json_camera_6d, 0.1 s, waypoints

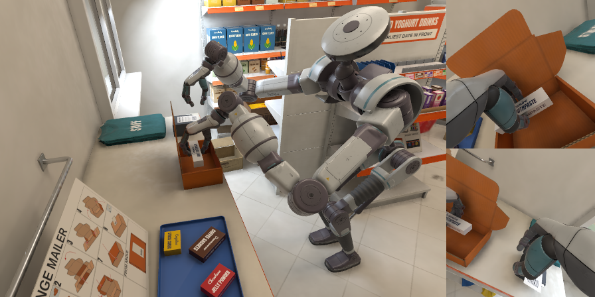R -129 -229 1342, 6 89 45, -97 15 -18, 30, tips 22 33 153, 30 83 155, 6 83 155. L -117 7 1147, -14 87 48, 96 1 26, 36, tips 22 -27 153, 30 -83 154, 6 -84 154. Base. Camera 1509, -3 -86 -52
{"right": {"position": [-0.129, -0.229, 1.342], "rotation": [0.223, 0.424, -0.878, -0.973, 0.149, -0.176], "gripper": 0.030, "thumb": [0.022, 0.033, 0.153], "index": [0.030, 0.083, 0.155], "middle": [0.006, 0.083, 0.155]}, "left": {"position": [-0.117, 0.007, 1.147], "rotation": [-0.226, -0.499, 0.837, 0.965, 0.006, 0.264], "gripper": 0.036, "thumb": [0.022, -0.027, 0.153], "index": [0.030, -0.083, 0.154], "middle": [0.006, -0.084, 0.154]}, "base": [0.000, 0.000, 0.000]}

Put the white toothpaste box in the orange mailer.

{"right": {"position": [-0.128, -0.229, 1.342], "rotation": [0.226, 0.425, -0.877, -0.973, 0.150, -0.178], "gripper": 0.031, "thumb": [0.022, 0.033, 0.153], "index": [0.030, 0.084, 0.155], "middle": [0.006, 0.084, 0.155]}, "left": {"position": [-0.124, 0.035, 1.165], "rotation": [-0.212, -0.498, 0.841, 0.968, 0.009, 0.250], "gripper": 0.021, "thumb": [0.024, -0.037, 0.151], "index": [0.030, -0.078, 0.153], "middle": [0.006, -0.082, 0.154]}, "base": [0.000, 0.000, 0.000]}
